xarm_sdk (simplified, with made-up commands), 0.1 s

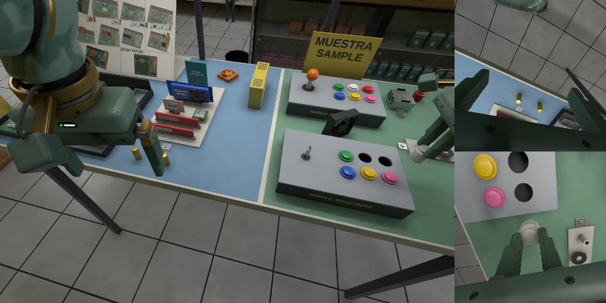R 462 -418 114, 1 0 -100, 98 -17 1, 23. L 350 160 201, 0 0 -100, 0 100 0, 110. Base. Camera 165 0 462, 63 0 -77, 0 -100 0
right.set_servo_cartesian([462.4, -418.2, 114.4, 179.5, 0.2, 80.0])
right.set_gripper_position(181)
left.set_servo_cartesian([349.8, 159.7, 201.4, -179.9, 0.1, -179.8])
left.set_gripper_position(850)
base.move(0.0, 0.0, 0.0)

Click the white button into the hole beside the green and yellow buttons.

right.set_servo_cartesian([473.5, -370.7, 115.2, 179.4, -0.2, 80.0])
right.set_gripper_position(96)
left.set_servo_cartesian([349.9, 159.8, 201.5, -179.9, 0.2, -179.8])
base.move(0.0, -0.1, 0.0)
